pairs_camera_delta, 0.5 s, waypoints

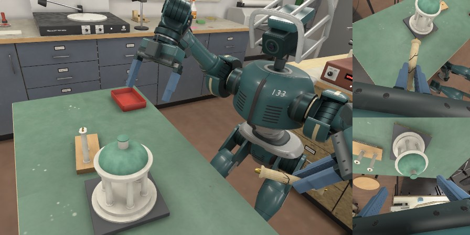R -73 -72 643, -36 93 8, 81 35 -46, 110. L 222 112 443, -64 51 58, 36 -46 81, 15. Base. Camera 595, 8 -85 -51

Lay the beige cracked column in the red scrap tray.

R: position x=+0 y=+0 z=+0 | L: position x=+0 y=+0 z=+0 grip=-15 | base forward=-7 left=-22 turn_left=-6.3
